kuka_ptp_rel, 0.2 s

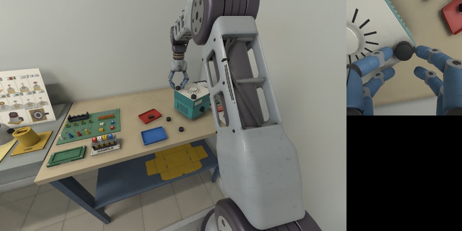R joints 8 40 68 0 72 -85, 975 -95 171, 0 0 -100, 23 97 0, 33, tips 18 -24 146, 18 24 147, -18 23 146, -18 -24 146. Torso joints 319. Base. Head -19 39. Camera 321 162 503, 74 -26 -63, -33 -94 0

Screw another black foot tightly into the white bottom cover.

PTP_REL {A1 -0.68, A2 -0.38, A3 0.70, A4 -0.03, A5 -0.50, A6 -24.45}
GRIP(32.7)
